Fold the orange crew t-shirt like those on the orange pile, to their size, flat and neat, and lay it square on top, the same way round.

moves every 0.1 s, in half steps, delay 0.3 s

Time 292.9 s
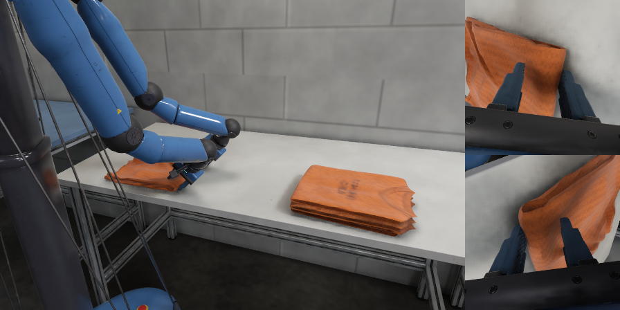C523 R443640521445571544433431527046e431562440 L460641567440572535567569473046e427561530

R504502499
R503502497500500500495 L503500497500500500495
L503502497
R503502500500500500495 L502502499500500500495
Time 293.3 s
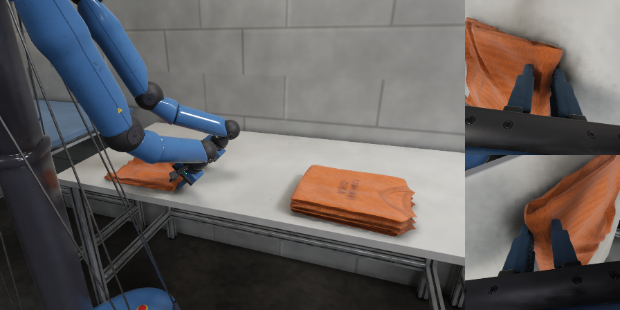C523 R443641522445571544433431527025e431562441 L460642568440571536566570473025e427560530

R503502500 L500502500
R502502499500500500492 L500504500500500500492
R502504499500500500492 L503504500500500500492
R502504499500500500495 L503504497
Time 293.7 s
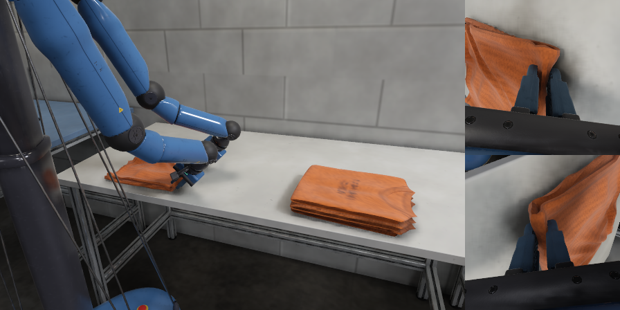C523 R443642521445570544433431527016e432561441 L460642567440571536566570473016e428560530

R502502499500500500495
hold
R500502500
hold
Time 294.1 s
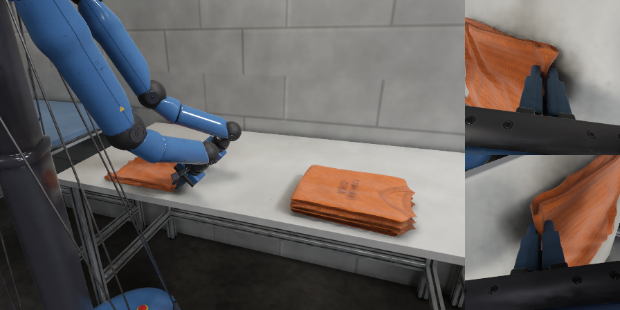C523 R444642521445570545433430527008e433561441 L461643567440571536566570473009e430559530

hold
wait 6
R500494500499500496500 L501492502499500496500
R502486499498500491500 L503484500498500491500
R502478499495500488500 L502478499495500488500
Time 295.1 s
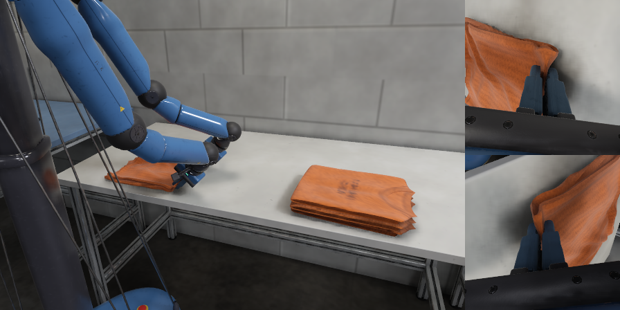C523 R444642521444570545434430527008e433561441 L461643567440571536566570473009e430559530

R502472499494500487500 L503472497494500487500
R506468498493500485500 L505468496493500485500
R507466496494500484500 L507466496493500482500
R512462495493500482500 L512462495493500482500
